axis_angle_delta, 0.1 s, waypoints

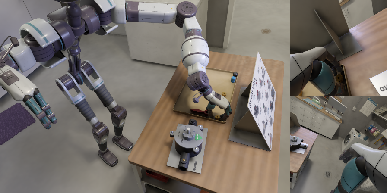R 495 -455 1293, 0 0 -100, 100 0 0, 119, tips 21 -14 152, 30 130 154, 6 130 155. L 825 221 825, 0 0 -100, -91 -42 0, 34, tips 21 -30 153, 33 -86 154, 9 -84 154. Base. Camera 1124 -569 1795, -52 49 -69, 76 64 -12

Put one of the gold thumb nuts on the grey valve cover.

right position: 0.1 0.0 0.0; rotation: -0.60 0.67 0.43 0.1
left position: 0.1 0.0 -0.1; rotation: -0.58 0.81 -0.02 0.2; gripper: 1.9; thumb: 0.0 -0.9 0.0; index: 0.0 0.8 0.1; middle: 0.0 0.7 0.0
base: 0.1 0.0 0.0
